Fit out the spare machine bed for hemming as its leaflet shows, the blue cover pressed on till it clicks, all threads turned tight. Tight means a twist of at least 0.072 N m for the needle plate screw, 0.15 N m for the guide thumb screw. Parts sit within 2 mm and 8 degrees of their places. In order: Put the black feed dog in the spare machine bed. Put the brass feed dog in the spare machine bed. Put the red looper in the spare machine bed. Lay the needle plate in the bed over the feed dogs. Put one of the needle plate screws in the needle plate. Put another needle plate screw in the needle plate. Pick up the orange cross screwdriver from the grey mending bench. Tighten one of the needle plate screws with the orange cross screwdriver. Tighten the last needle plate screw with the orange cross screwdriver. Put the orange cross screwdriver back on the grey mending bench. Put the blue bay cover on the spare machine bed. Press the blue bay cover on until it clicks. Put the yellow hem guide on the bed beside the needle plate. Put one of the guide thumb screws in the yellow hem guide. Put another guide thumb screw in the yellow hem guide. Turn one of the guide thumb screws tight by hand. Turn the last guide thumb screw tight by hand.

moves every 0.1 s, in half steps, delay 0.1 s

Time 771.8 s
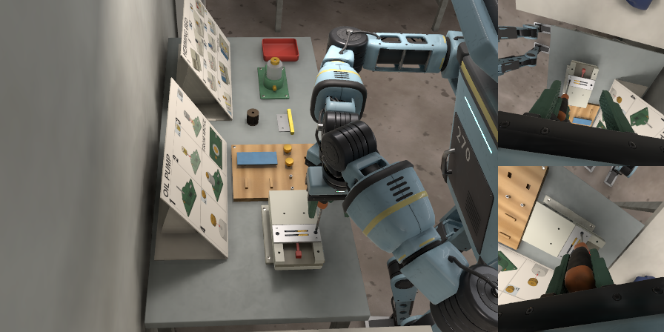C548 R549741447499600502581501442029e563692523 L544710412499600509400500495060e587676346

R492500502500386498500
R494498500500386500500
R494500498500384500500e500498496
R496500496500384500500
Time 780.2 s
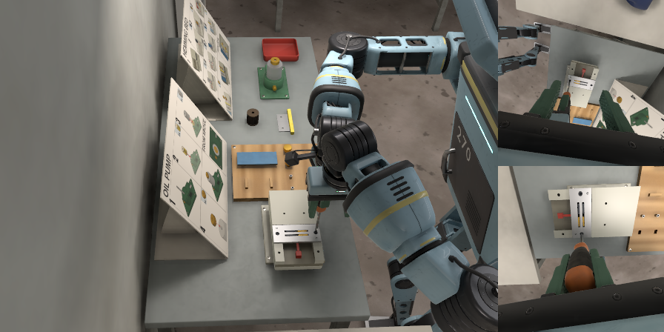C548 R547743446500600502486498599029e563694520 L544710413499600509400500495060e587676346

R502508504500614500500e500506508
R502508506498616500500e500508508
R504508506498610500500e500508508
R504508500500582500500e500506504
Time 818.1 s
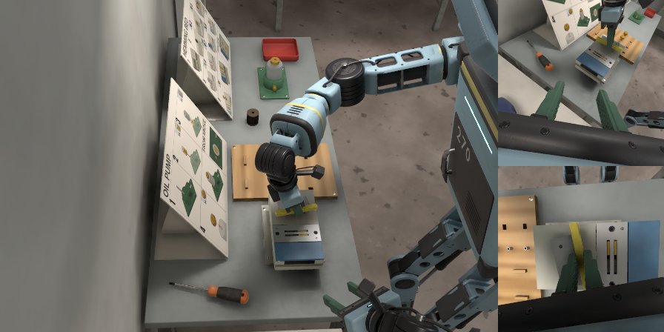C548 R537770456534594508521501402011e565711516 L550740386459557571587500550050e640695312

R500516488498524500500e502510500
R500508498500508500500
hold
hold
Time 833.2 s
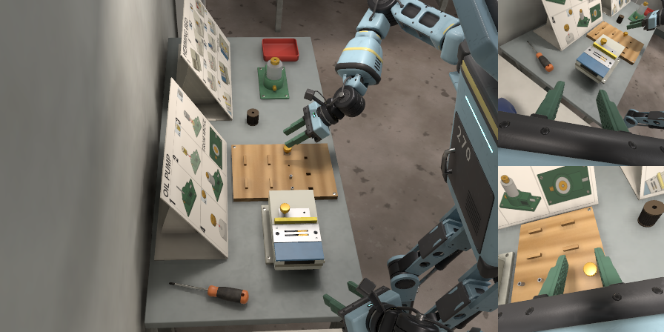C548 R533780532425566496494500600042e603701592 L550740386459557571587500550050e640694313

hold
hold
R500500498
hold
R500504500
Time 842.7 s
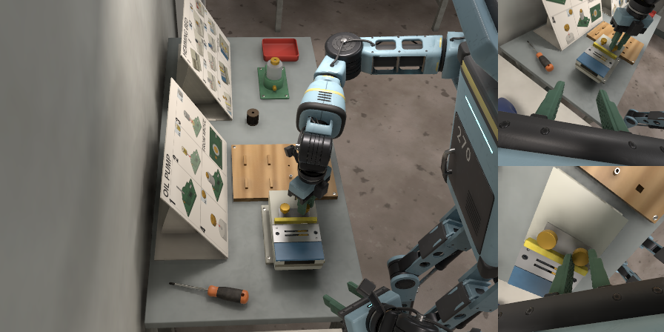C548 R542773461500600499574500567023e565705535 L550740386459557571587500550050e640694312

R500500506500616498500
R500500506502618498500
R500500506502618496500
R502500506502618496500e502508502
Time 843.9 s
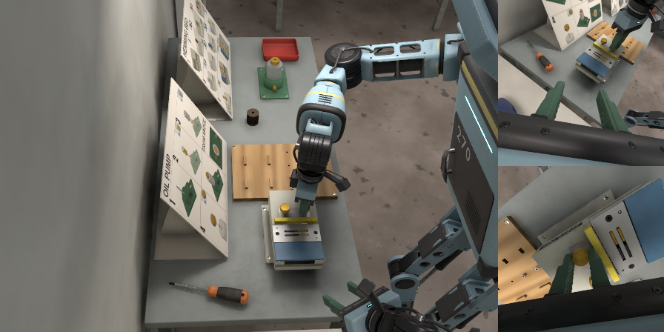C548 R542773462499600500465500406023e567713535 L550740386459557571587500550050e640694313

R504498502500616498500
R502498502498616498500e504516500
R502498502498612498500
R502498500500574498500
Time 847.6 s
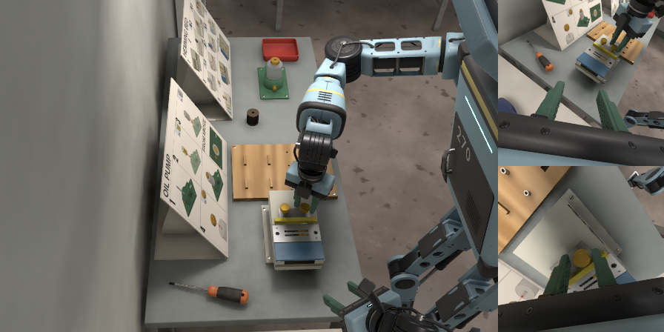C548 R542772462500600499594500466033e566708536 L550740386459557571587500550050e640694313

R500498498500382502500
R500500500498384502500e498488502
R500500502500384502500
R500500500500384502500
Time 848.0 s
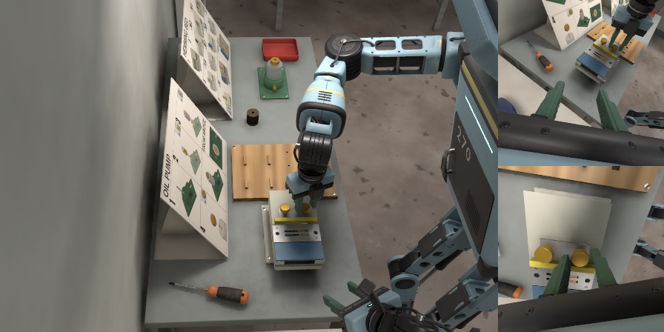C548 R542772462500600499586500551033e565706536 L550740386459557571587500550050e640694313

R500500498500382502500
R500500500500382502500e498488498
R500500500500380502500
R500498500500382500500
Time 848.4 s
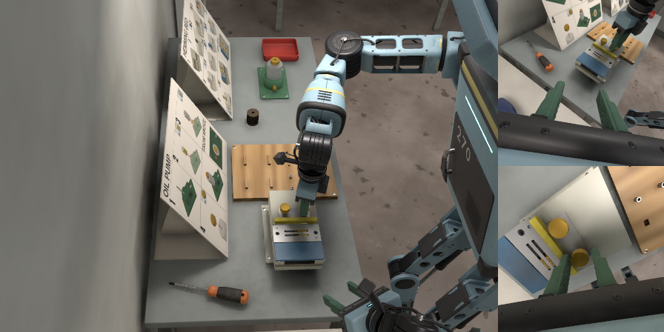C548 R542773462500600500514500599033e565704535 L550740386459557571587500550050e640694313

R500500500500382500500e498492498
R500500500500406502500
R500500500500452502500
hold
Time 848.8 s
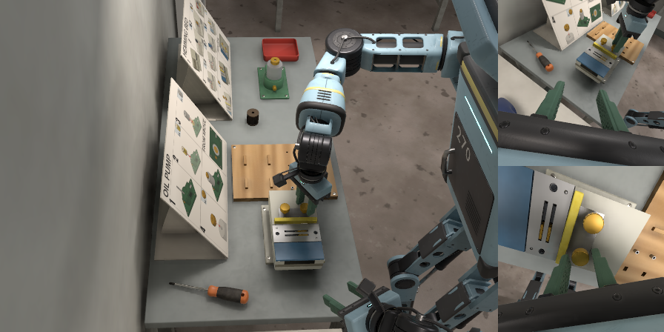C548 R542773462500600500437500578033e565702535 L550740386459557571587500550050e640695312

hold
hold
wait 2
R500502500
hold
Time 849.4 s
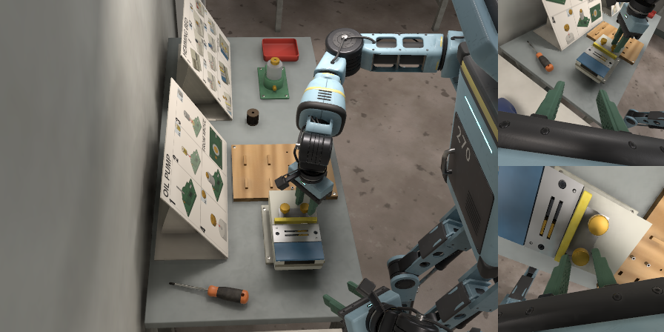C548 R542772462500600500433500574033e565702535 L550740386459557571587500550050e640695312

hold
hold
R500500500500500500467
hold
hold
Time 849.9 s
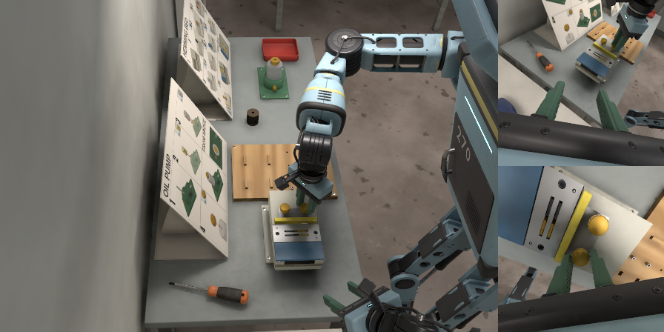C548 R542773462500600500433500574024e565702535 L550740386459557571587500550050e640695312

hold
R500500500500522500500
R500500500500568498500
R500500502500602498500e502504502
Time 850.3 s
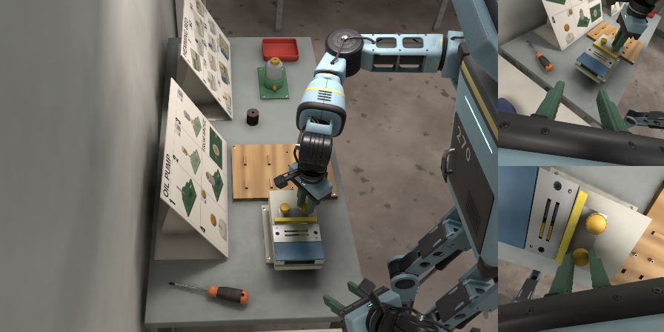C548 R542773462500600500444500583023e565703535 L550740386459557571587500550050e640695312

R500500502500616498500
R500500502500618498500
R500500502500618498500e500506502
R500500502500618498500
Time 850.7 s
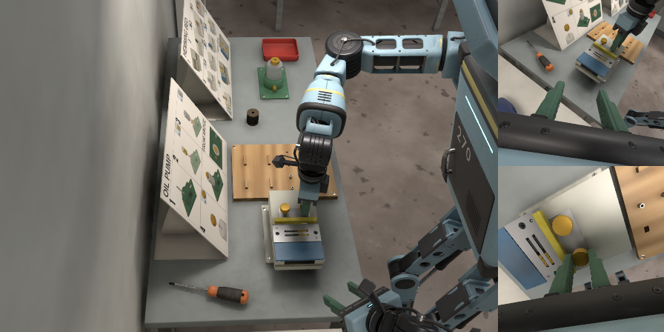C548 R542773461500600500526500597023e565704535 L550740386459557571587500550050e640694312

R500500504500618498500
R500500504500618498500
R500500504500620498500e502504502
R500500504502618498500
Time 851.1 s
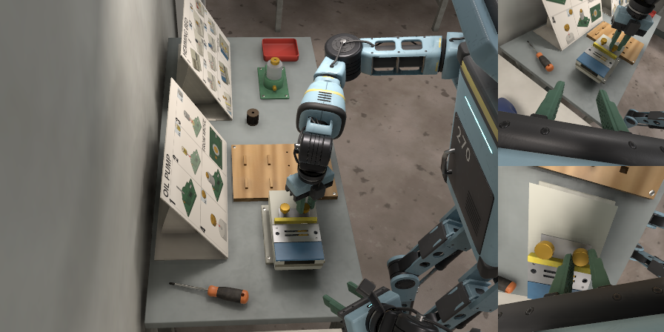C548 R542773461500600499592501540023e565707535 L550740386459557571587500550050e640694312

R500500506502616498500
R502498506502618498500
R502498506500618496500e502510502
R502498506500618496500
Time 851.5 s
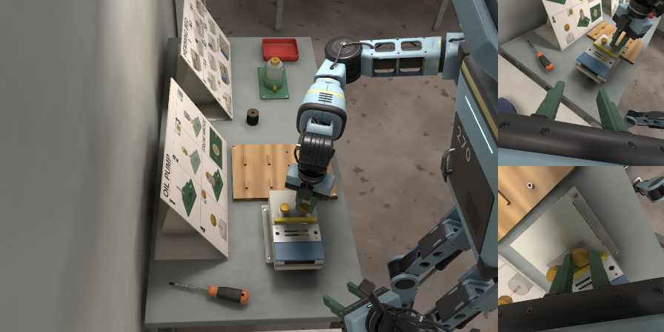C548 R542773461499600500589501455023e566708535 L550740386459557571587500550050e640694312

R502498506500618496500
R502498504500618498500e502510500
R502498504500618498500
R502498504500618496500
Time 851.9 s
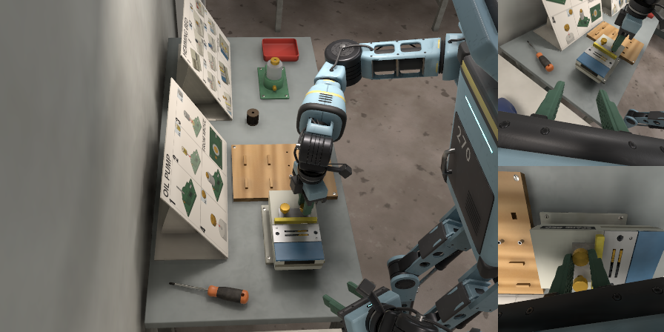C548 R542773461499600500520500402023e566711536 L550740386459557571587500550050e640694313

R504498504500618496500e504514502
R502498504500616498500
R502498504500618498500
R502498502500618498500e504514500
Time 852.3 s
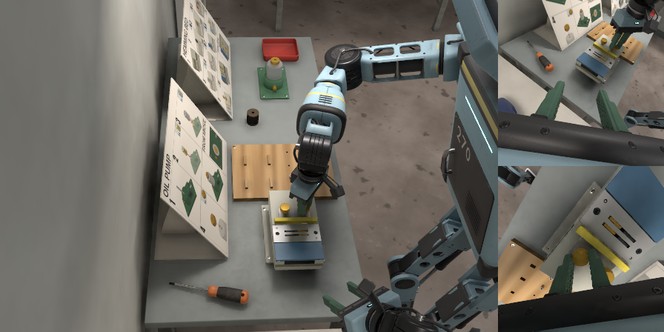C548 R542773462500600500436500423023e567714535 L550740386459557571587500550050e640694313

R502498502500618498500
R502498502500594498500
R502498502500548498500
hold
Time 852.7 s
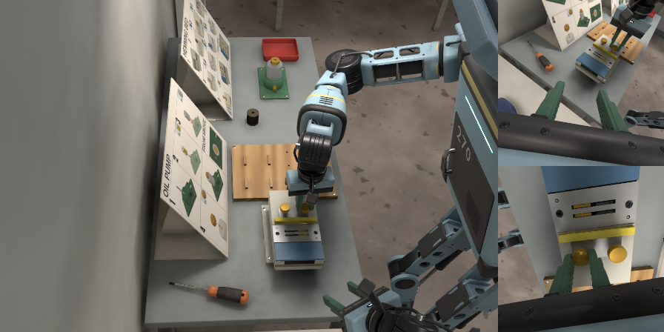C548 R542773462500600500401500487023e568718535 L550740386459557571587500550050e640694313

hold
R500498502500500500510
hold
hold
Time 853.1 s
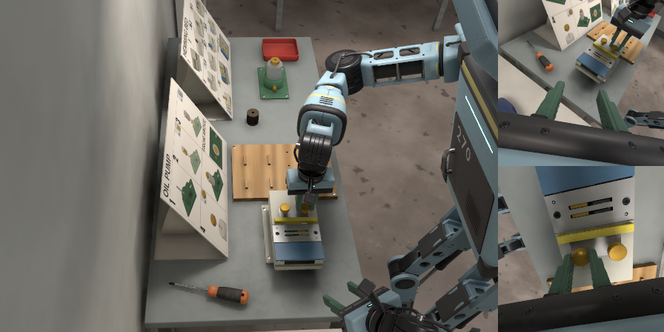C548 R542773462500600500401500490031e568718535 L550740386459557571587500550050e640694313

hold
R500500500500494500500
R500500498500454500500
R502500498500410500500e494480500
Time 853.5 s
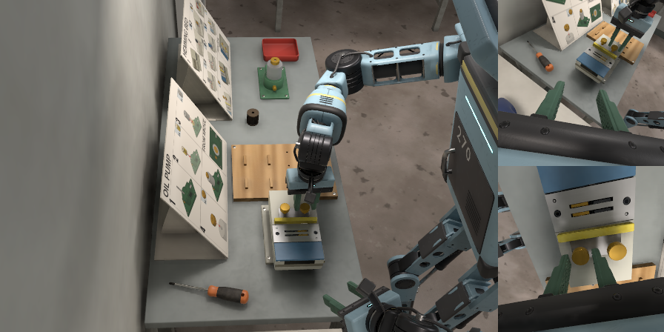C548 R542773462500600500401500484033e568718535 L550740386459557571587500550050e640694313

R500500500500388500500
R500500502500384502500
R500500500500382502500
R500500500502380502500e494480498
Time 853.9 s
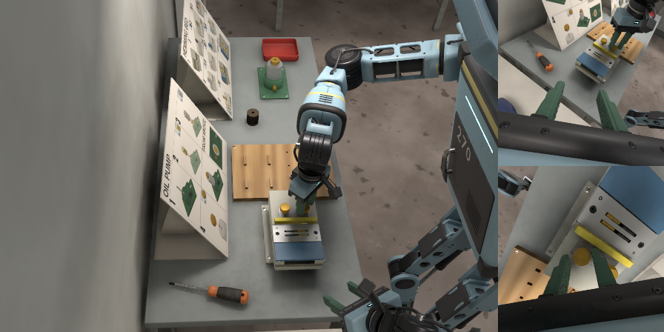C548 R542773462500600500446500416033e567715536 L550740386459557571587500550050e640694313

R500500498502382500500
R500500498500382500500
R500500500500384500500e496484502
R500500502500384502500
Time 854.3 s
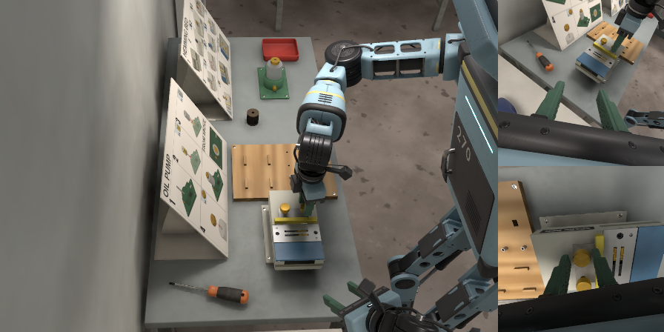C548 R542773462500600500533500405033e566712535 L550740386459557571587500550050e640694313

R500500500500384502500
R500500500500382500500
R500500500500382500500e498484498
R500500500500382502500
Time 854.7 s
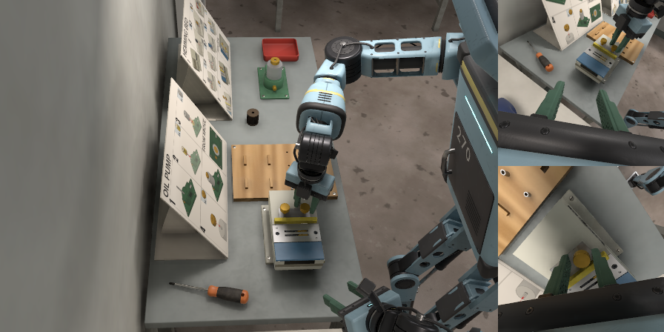C548 R542773462500600500594500465033e566709536 L550740386459557571587500550050e640694312

R500500500500384502500
R502502500500382502500e498488498
R500500498500382502500
R500498498500382502500
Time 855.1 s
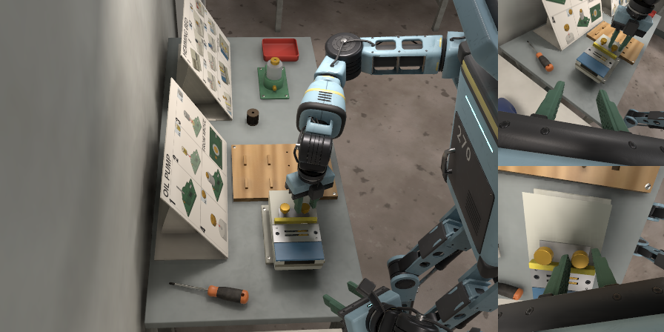C548 R542773462500600500586501551033e565706536 L550740386459557571587500550050e640694313

R502502500500384500500
R500500502500384502500e496488498
R500500500500382502500
R500498500500382502500
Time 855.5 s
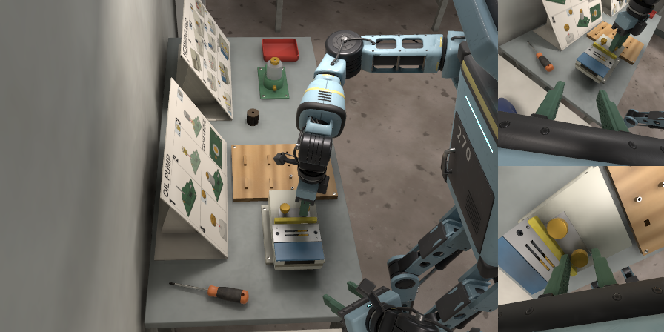C548 R542773462500600500515500599033e565704535 L550740386459557571587500550050e640694313

R500500500500382502500
R500500500500388502500e498490498
R500500500500426500500
R500498500500472500500
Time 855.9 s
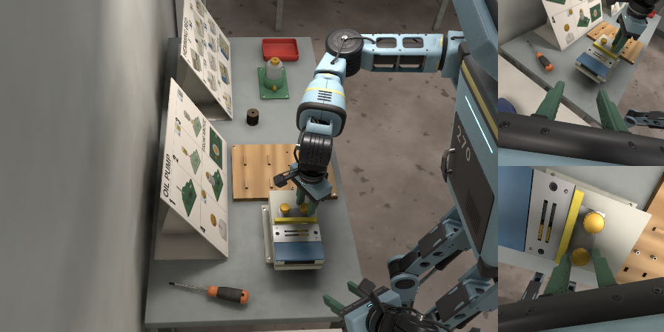C548 R542773462500600500437500577033e565703535 L550740386459557571587500550050e640694313

R500500500
hold
R500500500500500500467
hold
hold
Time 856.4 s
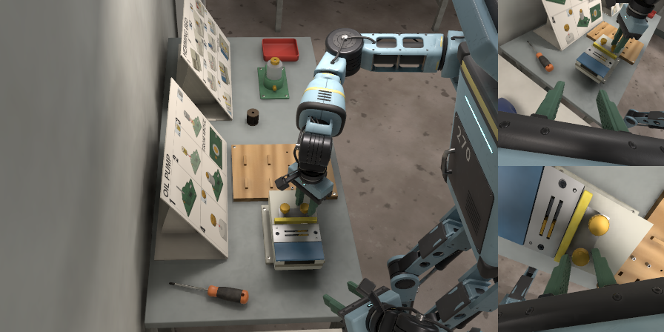C548 R542773462500600500432500574027e565702535 L550740386459557571587500550050e640694312

hold
R500500500500506500500
R500500500500546500500
R500500500500590498500
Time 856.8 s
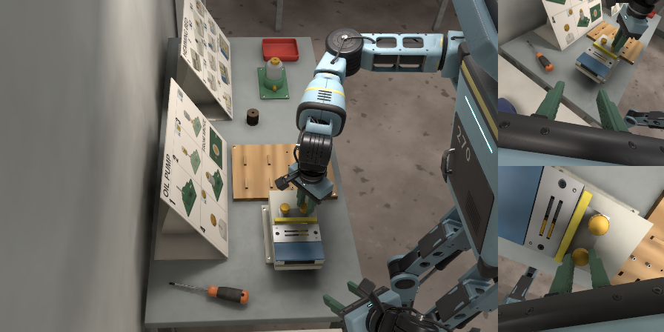C548 R542773462500600500434500575023e565702535 L550740386459557571587500550050e640694312

R500500500500612498500e502504500
R500500502500618498500
R498500502500618498500
R498500502500616498500e500506502
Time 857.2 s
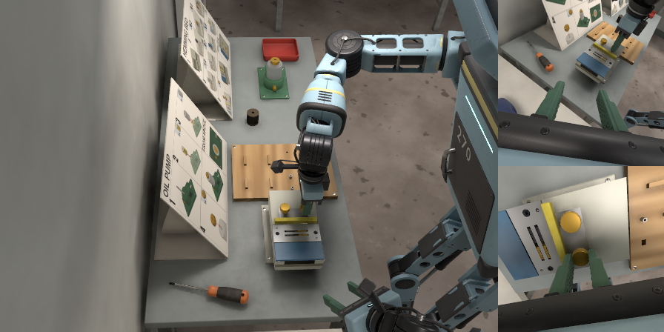C548 R542773462500600500505500600023e565704535 L550740386459557571587500550050e640694313

R498500504500618498500
R498500504500618498500
R500500504500618498500
R500500506502620498500e502506502
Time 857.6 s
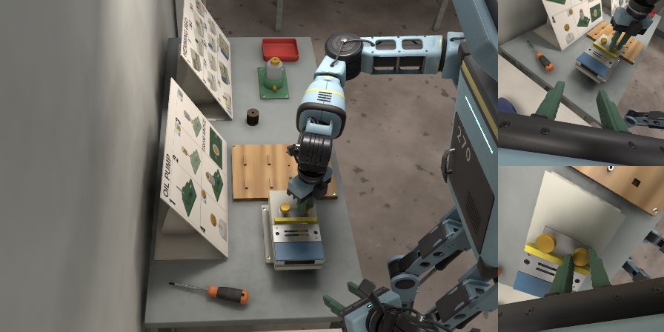C548 R542773461500600499580500560023e565706535 L550740386459557571587500550050e640694312

R500500506502618498500
R500500506502616498500
R502500506502616496500e502508500
R502500506500618496500
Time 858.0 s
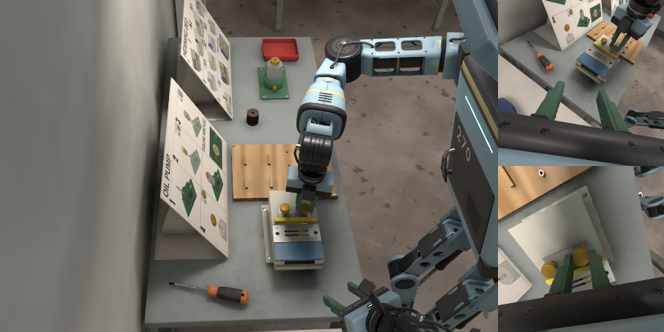C548 R542773461499600499597501475023e566708535 L550740386459557571587500550050e640694312

R502500506500618496500
R502500506500620496500
R504500506500618496500e502510502
R504500504500616496500
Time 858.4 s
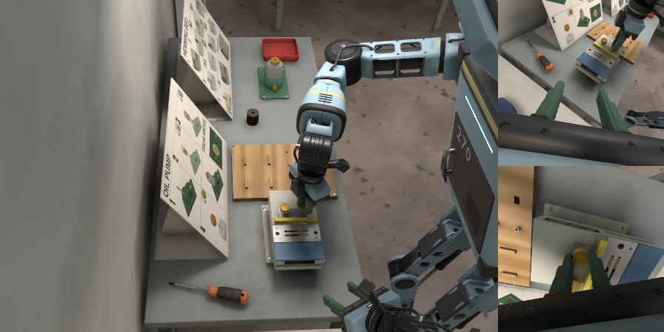C548 R542773461499600500541500409023e566711535 L550740386459557571587500550050e640694313

R504500504500618496500
R504500504500616498500
R504500504500616498500e504514502
R504500502500616498500
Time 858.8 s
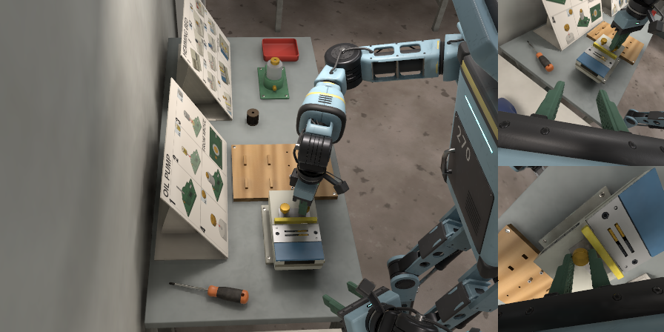C548 R542773462499600500455500411023e567714535 L550740386459557571587500550050e640694313

R502500502500616498500
R502500502498614498500e504516500
R502500502498574498500
R502500502500528498500
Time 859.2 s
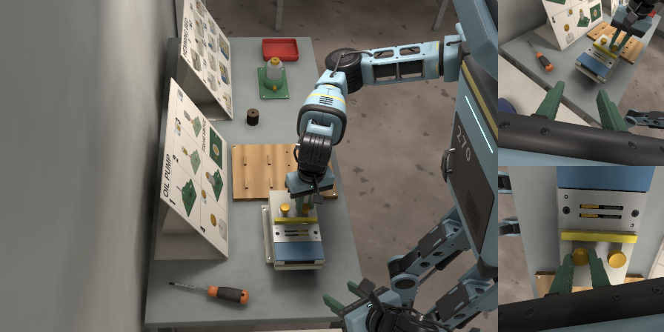C548 R542773462500600500403500477023e568717535 L550740386459557571587500550050e640694313

hold
hold
R500500502500500500510
hold
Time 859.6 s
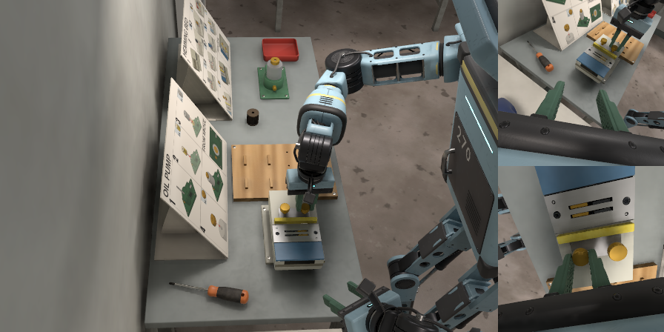C548 R542773462500600500401500489023e568718535 L550740386459557571587500550050e640694313

hold
hold
R500498498502476500500
R500498498502430500500
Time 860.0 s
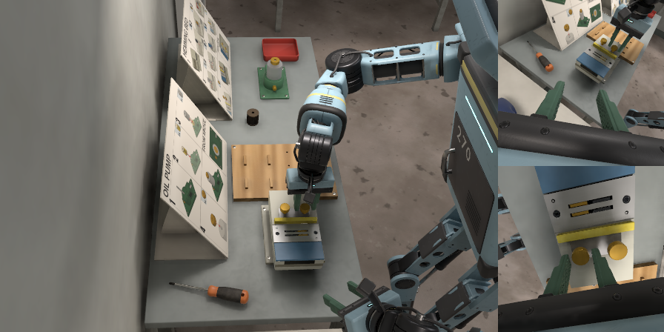C548 R542773462500600500401500490033e568718536 L550740386459557571587500550050e640694313

R500500500500396500500
R500502500500386500500e494480502
R500500500500382500500
R500498500500382502500
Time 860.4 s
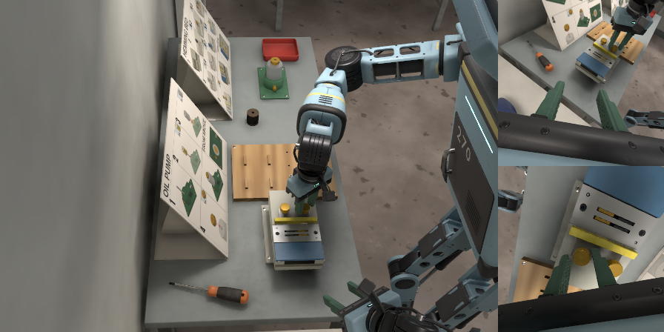C548 R542773462500600500429500429033e567715535 L550740386459557571587500550050e640694313

R502500500500382502500e496482502
R502500500500384500500
R500500500500384500500
R500500498500382502500
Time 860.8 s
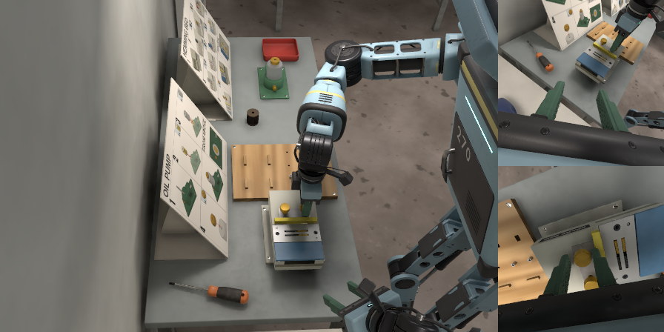C548 R542773462500600500510500400033e566711536 L550740386459557571587500550050e640694312

R500500500500382502500e496482498
R500500500502382500500
R498500500500384502500
R500500500500382502500
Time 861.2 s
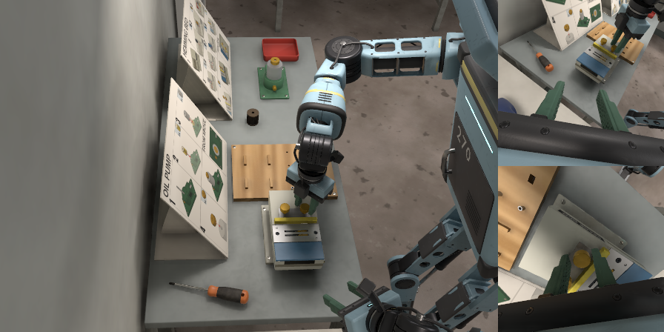C548 R542773462500600500584500446033e566708535 L550740386459557571587500550050e640694313

R500500500500382502500e498486500
R502500498500382500500
R500500500500382500500
R500500500500382502500e498488498
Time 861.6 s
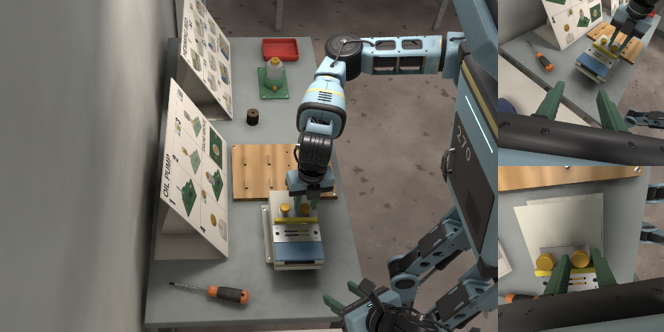C548 R542773462500600500598501520033e565706535 L550740386459557571587500550050e640694313

R500500500500382502500
R500500500500384502500
R500500500500382502500
R500498500500382502500e498488498
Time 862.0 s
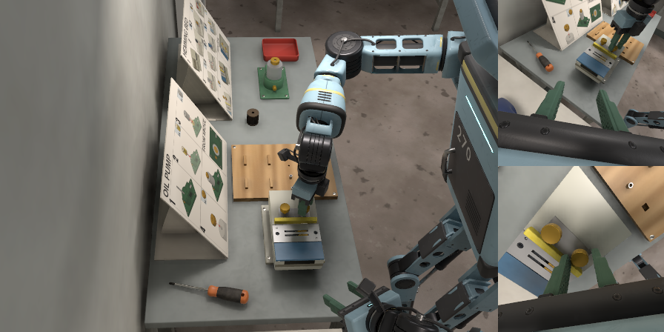C548 R542773462500600500536500593033e565705535 L550740386459557571587500550050e640694313

R500500500500384500500
R500500500500384500500
R500500500500406502500e498492500
R500500500500452502500
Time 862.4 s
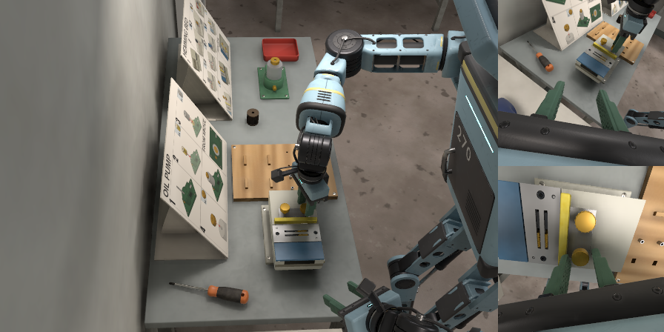C548 R542773462501600500450500587033e565703535 L550740386459557571587500550050e640694313

hold
hold
R500500502500500500500
hold
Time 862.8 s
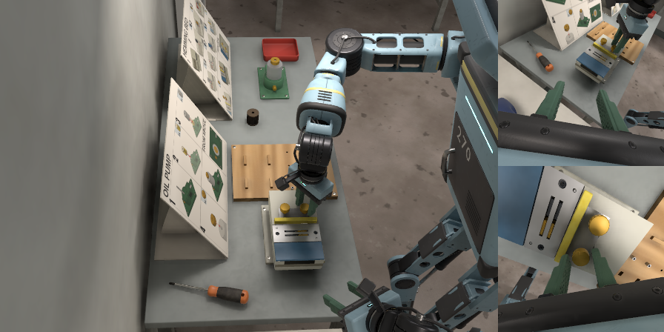C548 R542773462500600500433500574033e565702535 L550740386459557571587500550050e640694313

R500500500
R500500500500500500467
hold
hold
